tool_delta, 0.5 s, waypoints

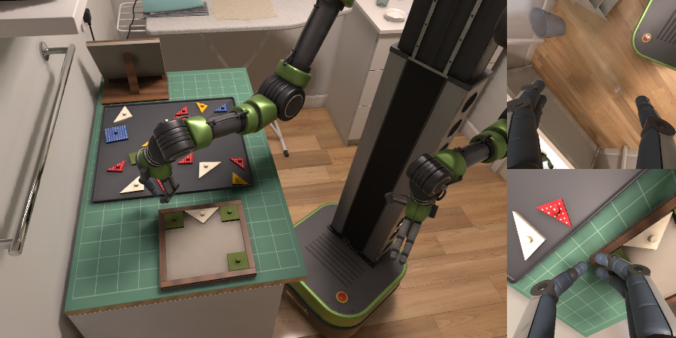R -213 796 643, 1 100 0, 92 -1 -39, 10, tips 0 -14 146, 12 13 147, -12 13 147. L 439 850 538, -12 90 -42, 55 41 73, 126, tips 0 75 145, 12 -74 147, -12 -74 147. Base. Camera 870, 3 73 68, 100 -5 0

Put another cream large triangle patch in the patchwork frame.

R532383529500500540501t500500500i500500500m500500500 L500500500500500500500 B500500500
